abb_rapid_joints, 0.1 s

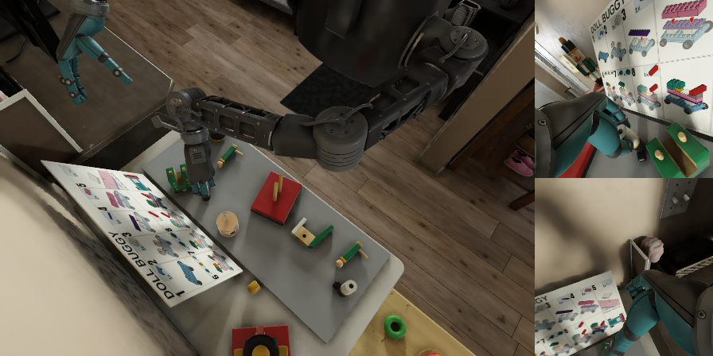R joints 78 53 -48 102 70 -93 92, 596 -246 345, 13 58 -80, 76 -58 -30, 96, tips 15 -12 123, 21 106 124, 4 106 125, -13 107 122. L joints 85 -6 -98 70 58 -107 129, 548 -63 82, 2 3 -100, -57 -82 -4, 20, tips 16 -29 124, 23 -63 125, 6 -64 125, -10 -40 61. Torso joints 308. Base. Camera 716 308 817, -36 -31 -88, -67 74 2
T_ROB_R: MoveAbsJ [77.6,53.3,-47.9,101.7,70.3,-92.6,92.3], vmax, fine, tool0;
T_ROB_R: g_MoveTo 96.0;
T_ROB_R: Set_thumb [14.9,-12.0,123.1];
T_ROB_R: Set_index [21.1,105.6,124.2];
T_ROB_R: Set_middle [3.9,106.3,125.3];
T_ROB_R: Set_ring [-12.5,106.7,121.6];
T_ROB_L: MoveAbsJ [85.1,-5.9,-98.3,69.6,58.3,-106.7,129.0], vmax, fine, tool0;
T_ROB_L: g_MoveTo 19.5;
T_ROB_L: Set_thumb [15.5,-29.3,124.2];
T_ROB_L: Set_index [23.4,-63.5,125.3];
T_ROB_L: Set_middle [6.2,-64.2,125.2];
T_ROB_L: Set_ring [-9.8,-40.4,60.6];
Set_torso [307.5];
Set_base [0.0,0.0,0.0];

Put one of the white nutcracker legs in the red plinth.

T_ROB_L: MoveAbsJ [85.4,-5.2,-98.3,71.0,58.1,-106.3,128.2], vmax, fine, tool0;
T_ROB_L: g_MoveTo 5.0;
T_ROB_L: Set_thumb [16.4,-42.4,120.5];
T_ROB_L: Set_index [22.4,-56.8,123.2];
T_ROB_L: Set_middle [6.1,-57.8,122.8];
T_ROB_L: Set_ring [-9.8,-40.4,58.6];
